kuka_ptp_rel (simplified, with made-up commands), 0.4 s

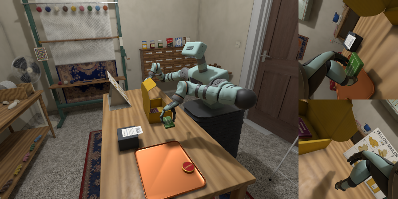R joints 44 68 5 132 109 -120 79, 485 -274 136, 0 0 -100, 98 21 1, 67, tips 12 0 104, 18 79 105, 4 80 105. L joints 79 95 -49 132 91 -97 86, 514 312 129, 4 26 -96, -100 2 -4, 48, tips 12 -16 104, 18 -78 105, 3 -76 105. Torso joints 110. Base. Camera 788 1000 576, -22 -90 -39, -96 26 -6

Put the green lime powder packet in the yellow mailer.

R: PTP_REL {A1 -0.04, A2 0.02, A3 0.05, A4 0.03, A5 0.02, A6 0.01, A7 0.00}
R: GRIP(67.6)
L: PTP_REL {A1 13.84, A2 -16.29, A3 -8.31, A4 5.57, A5 11.19, A6 -23.41, A7 27.14}
L: GRIP(33.2)
